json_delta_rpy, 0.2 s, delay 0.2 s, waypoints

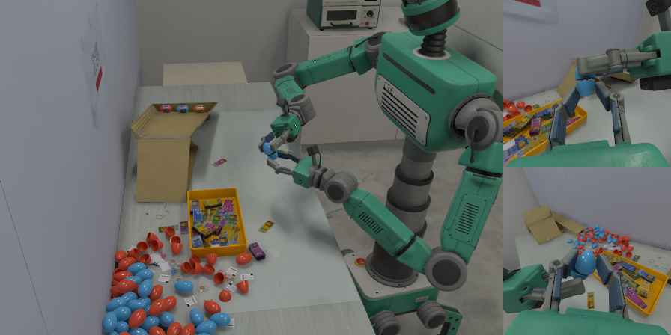R 509 -12 246, 72 68 -15, 58 -70 -41, 31. L 493 3 214, 65 -76 6, -75 -62 24, 27. Base. Camera 898 1169 995, -23 -80 -55, -96 26 2

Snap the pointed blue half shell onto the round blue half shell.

{"right": {"position": {"x": -1.2, "y": 1.3, "z": -2.5}, "grip": 0.00}, "left": {"position": {"x": -0.1, "y": -0.1, "z": -0.2}, "rotation": {"roll": 0.4, "pitch": -0.1, "yaw": 0.0}, "grip": 0.16}, "base": {"forward": -0.2, "left": 0.6, "turn_left": 0.0}}
